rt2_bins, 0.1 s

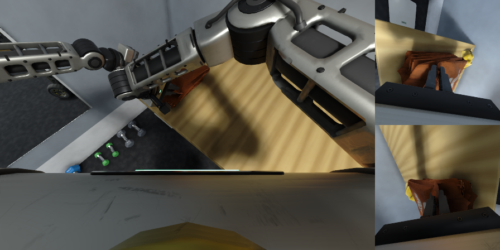R 439 50 936, 54 -48 -69, -52 46 -72, 8. L 547 171 937, 54 -48 -69, 52 -46 72, 8. Base. Head 0 64. Camera 102 0 1325, 44 0 -90, 0 -100 0

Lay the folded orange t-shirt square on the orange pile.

0 127 128 127 128 128 128 245 127 129 128 128 128 128 239 128 128 128 128 128
